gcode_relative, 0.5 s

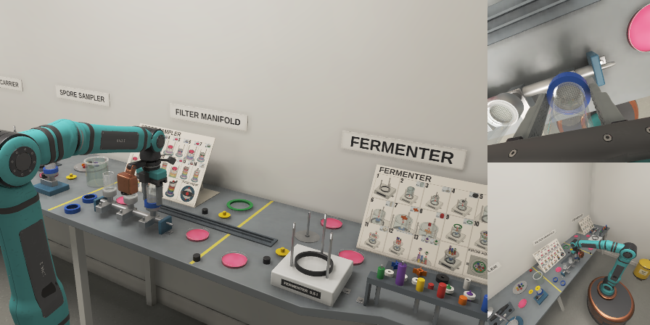R 491 211 114, 0 0 -100, 24 -97 0, 59. Base. Camera -167 -1050 745, 62 72 -33, 76 -64 3

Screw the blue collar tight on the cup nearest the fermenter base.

G91 G1 X0.0 Y-0.4 Z0.0 A0.0 B0.0 C-42.3 S48.7
